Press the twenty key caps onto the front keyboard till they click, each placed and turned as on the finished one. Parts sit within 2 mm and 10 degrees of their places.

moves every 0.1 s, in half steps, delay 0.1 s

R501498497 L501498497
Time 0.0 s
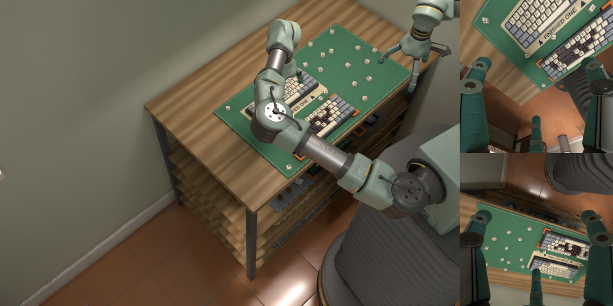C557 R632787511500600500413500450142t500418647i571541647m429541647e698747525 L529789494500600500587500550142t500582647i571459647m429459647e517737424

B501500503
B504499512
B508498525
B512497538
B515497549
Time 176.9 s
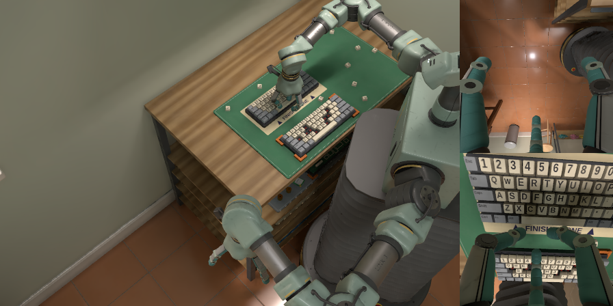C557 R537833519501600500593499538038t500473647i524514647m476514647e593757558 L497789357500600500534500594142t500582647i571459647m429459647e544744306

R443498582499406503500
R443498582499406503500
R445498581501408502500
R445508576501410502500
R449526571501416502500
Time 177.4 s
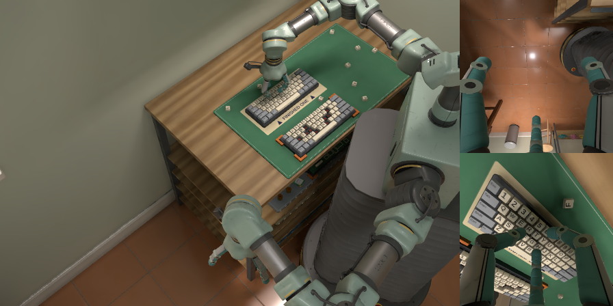C557 R524833536500600500547500588038t500473647i524514647m476514647e588755556 L497789357500600500534500594142t500582647i571459647m429459647e544744306

R458540559501430502500
R471546545500448500500
R483536526500468500500
R494520513501484502500
hold
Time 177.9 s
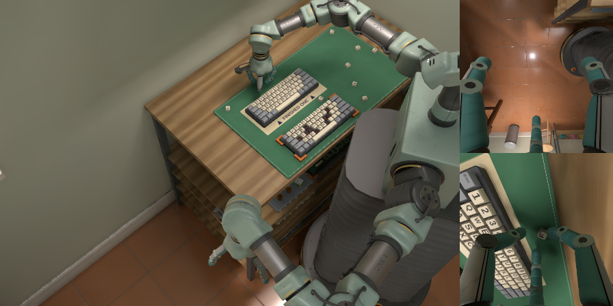C557 R516841547501600500507500600038t500473647i524514647m476514647e583760552 L497789357500600500534500594142t500582647i571459647m429459647e544744306

hold
hold
hold
hold
R503512501t500505500i496498500m504498500
R503522501i495497500m504497500
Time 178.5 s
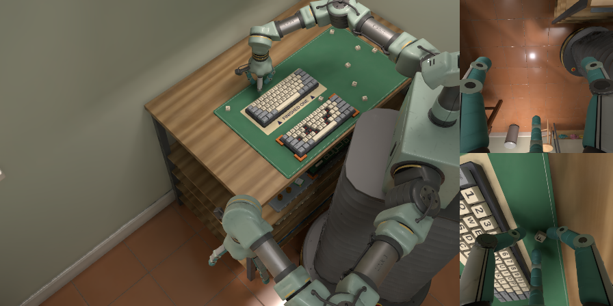C557 R516841547500600500505500600038t500473647i523514647m476514647e583760552 L497789357500600500534500594142t500582647i571459647m429459647e544744306

R503522501t500505500m504497500
Rt500505500i495497500m504497500
Rt500505500i495497500m505498500
Rt500505500i495497500m505498500
Rt500505500i495497500m505497500
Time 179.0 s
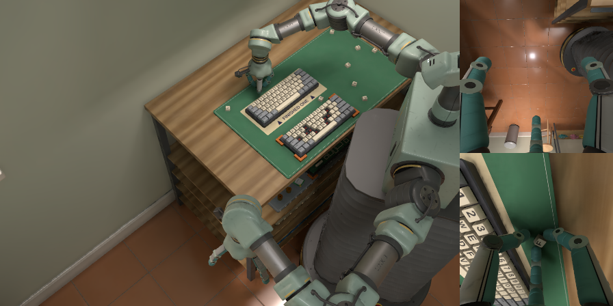C557 R516844547500600500505500600023t500482647i517510647m483510647e583762552 L497789357500600500534500594142t500582647i571459647m429459647e544744306

R504500500t500505500i494497500m505497500
Rt500505500i494497499m505497500
Rt500505500i498499499m501500500
Rt500505500m500500499
Rt500505500
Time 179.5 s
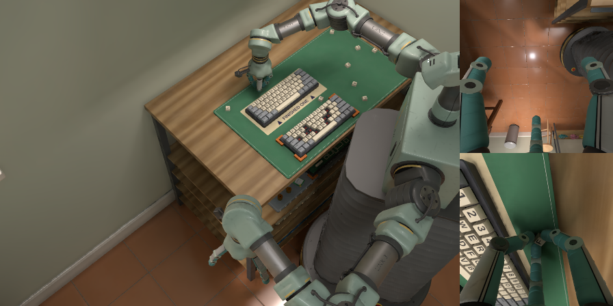C557 R516844547499600501505500600013t500489647i515509648m486507648e583762552 L497789357500600500534500594142t500582647i571459647m429459647e544744306

Rt500505500i498499499
R504496500t500502499i495498498m504498499
R506476499499502498500t500504497i491495496m509496496
R507452496499506498500m509495496
R513432486500518500500m508496496
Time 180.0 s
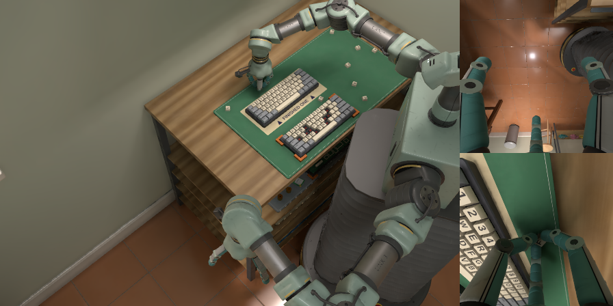C557 R516843547500600500506500600008t500494646i514508647m487507647e583760552 L497789357500600500534500594142t500582647i571459647m429459647e544744306

R523430473500534500500
R538450457500554500500
R547474445500572500500
R554492434500584500500
R556498433500590500500
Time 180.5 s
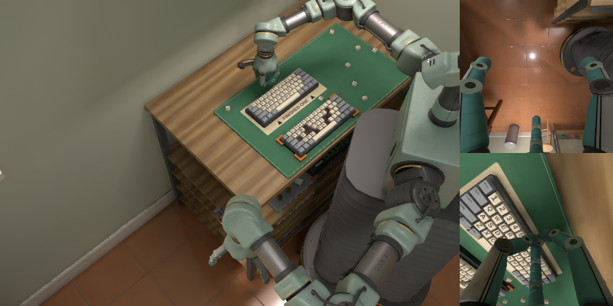C557 R522832539500600500540500592008t500493646i514507647m487506646e589754556 L497789357500600500534500594142t500582647i571459647m429459647e544744306

R558498432500592500500
R556498430500592500500
R558498429500592500500
R558498429499592498500
R558498429500592500500
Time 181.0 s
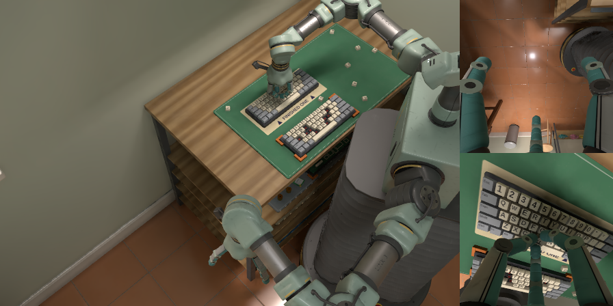C557 R534832524500600501589500546008t500493646i514507647m487506646e594757559 L497789357500600500534500594142t500582647i571459647m429459647e544744306

R558498429500592500500
R558498429500592500500
R558498432500592500500
R558498432500592500500
R558500432500590500500
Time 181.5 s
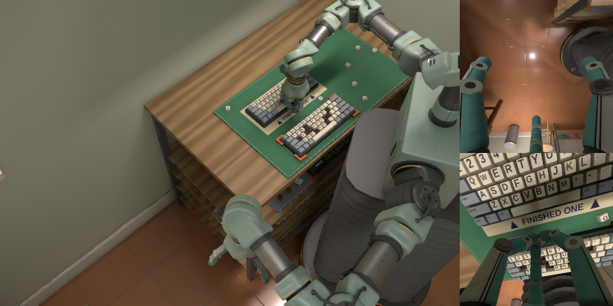C557 R547832508500600501598500479008t500493646i514507647m487506646e594762559 L497789357500600500534500594142t500582647i571459647m429459647e544744306

R554506434498586501500
R550512439497578499500
R538516455499562498500e483532487
R526516469499542498500
R514512485500522500500
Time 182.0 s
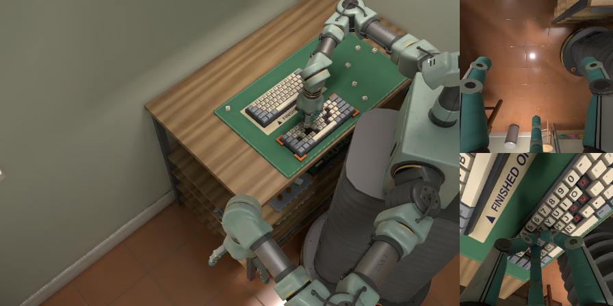C557 R557835496500600500571500429008t500493646i514507647m487506646e591770556 L497789357500600500534500594142t500582647i571459647m429459647e544744306

hold
R504500500
hold
hold
R503500501
R502504499500498500500
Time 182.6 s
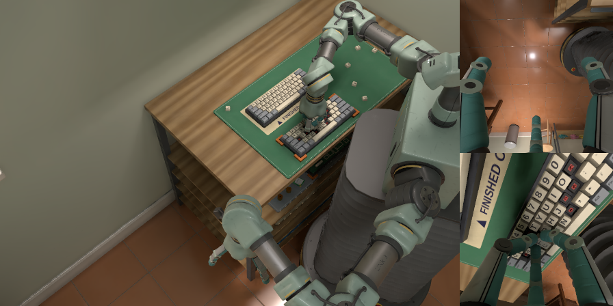C557 R558836494500600500566500425008t500493646i514507647m487506646e590771556 L497789357500600500534500594142t500582647i571459647m429459647e544744306

R502506499t500502499i491497496
R502506499
R503504501
hold
hold
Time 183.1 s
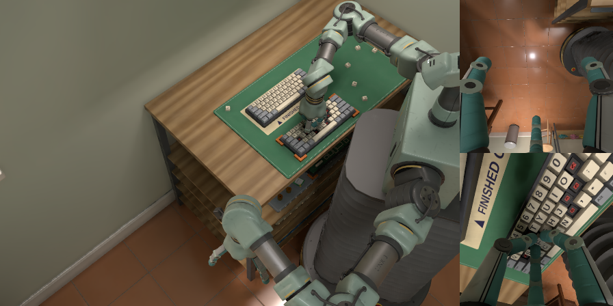C557 R558837494500600500567500426008t500493646i513507647m487506646e590772556 L497789357500600500534500594142t500582647i571459647m429459647e544744306

Rt500502499i494498497m506498497
Rt500501499i498499499m502499499
Rt500499500i501500500m499500500
Rt500498500i502501500m498501500
Rt500497500i503502500m498502500
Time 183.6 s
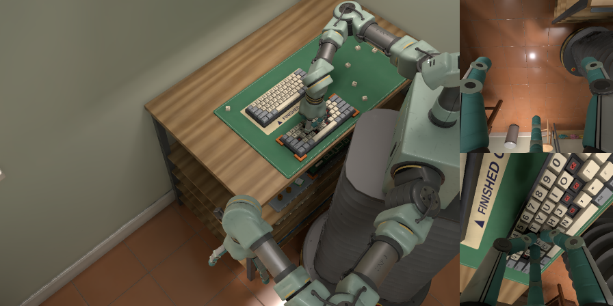C557 R558837494500600500567500426011t500491646i514507646m485506647e590772556 L497789357500600500534500594142t500582647i571459647m429459647e544744306

Rt500496500i504503500m497503500
Rt500489500i508505500m495505500
Ri508505501m497504500
Ri507505501m499502500
Ri505504501m501500500
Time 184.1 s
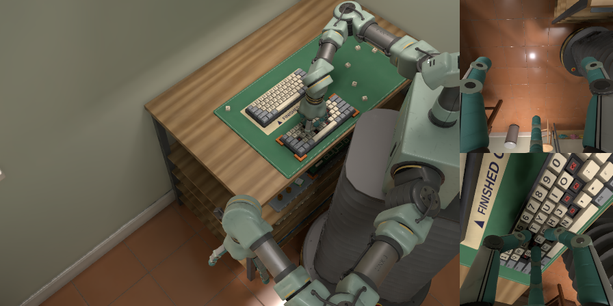C557 R558837494500600500567500426028t500480646i521512646m481511647e590772556 L497789357500600500534500594142t500582647i571459647m429459647e544744306

hold
Rt500499501
hold
Ri501501501
hold
Ri500501501
R504498500t500505499i498499500m504498500
R507494496t500506500i496498500
R512490493i496497500m504498500
R510490494t500505500i496497500m505498500
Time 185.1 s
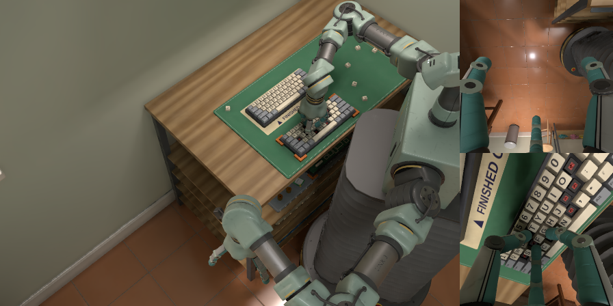C557 R559837493500600500567500426021t500484647i520512647m485509647e590772556 L497789357500600500534500594142t500582647i571459647m429459647e544744306

R507492496t500506500i496497500m504498500
Rt500506500i495498500m505497500
Rt500505500i495498500m505497500
R503500501t500506500i495498500m505497500
R503504501t500505500i495497500m505497500
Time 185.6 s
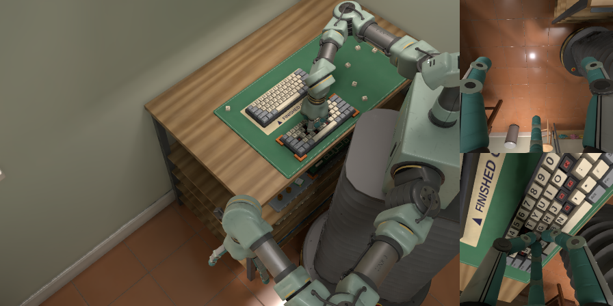C557 R559836493500600500567500426006t500492647i514508647m492505647e590771555 L497789357500600500534500594142t500582647i571459647m429459647e544744306

R503512501i495497500m505497500
R503518501i495497500m504497499
R503526501i495497500
R505534501t500503498i498499499
R504534502t500514492i485491490m515491490
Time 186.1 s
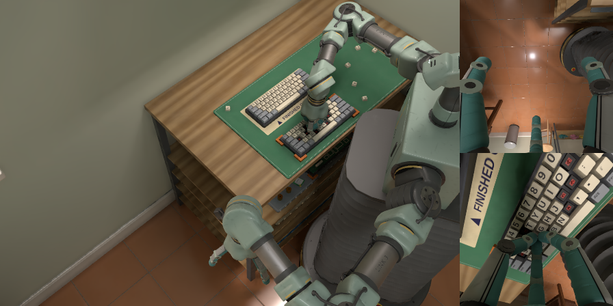C557 R559837492499600500567500426001t500493648i510505647m495504647e590772555 L498789356500600500534500594142t500582647i571459647m429459647e544744306

Rt500525483i472484478m527484477
Rt500533476i464480467m535479466
R504532502499498498500
Rm530479468
hold
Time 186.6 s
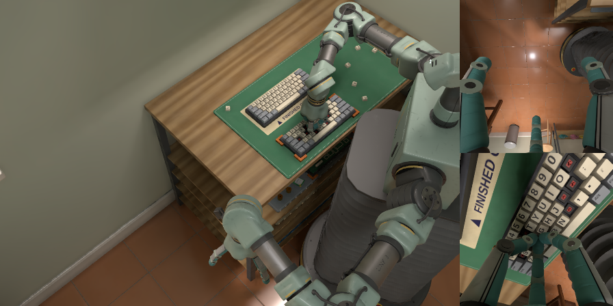C557 R559838493500600501567501426000t500494647i510507646m500504645e590772555 L497789357500600500534500594142t500582647i571459647m429459647e544744307

R504528500t500530478i466478469m529480469
R504512500t500520486i475484480m519486481
R505494501t500497496i496496494m496499496
R509476511497502499500t500481499i512505500m479509501
R517458525498504501500i516507501m479510502
R536462553498506501500t500484502i514508503m483509504
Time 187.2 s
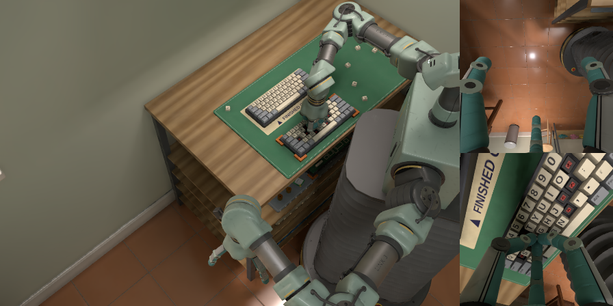C557 R559836494501600500567500426013t500484645i513508644m489507644e591771557 L497789357500600500534500594142t500582647i571459647m429459647e544744306

R552478581500508500500
R563492609500512500500
R571498625500514500500
R573498633500514500500
R576498634500514500500
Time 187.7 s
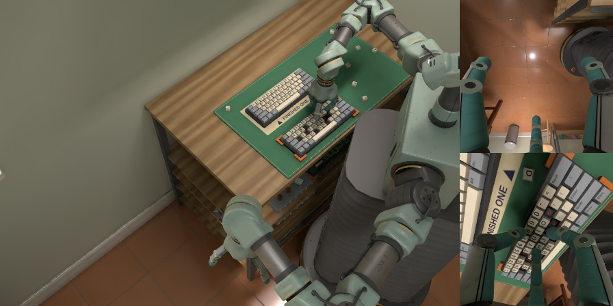C557 R571832514500600500561500421037t500473647i523514646m477513647e620766568 L497789357500600500534500594142t500582647i571459647m429459647e544744306

R576498634500514500500
R577498633500514500500
R576498631500514500500
R575498632503514501500
R575498632503514501500
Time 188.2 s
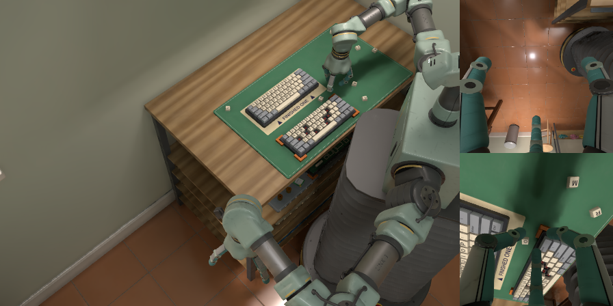C557 R587832543500600499552499415037t500473647i523514646m477513647e654761569 L497789357500600500534500594142t500582647i571459647m429459647e544744306

R575498632502514499500
R575498632500514500500
R575498632500514500500
R576498631501514502500
R575502630502512499500e536498486 Le497500502
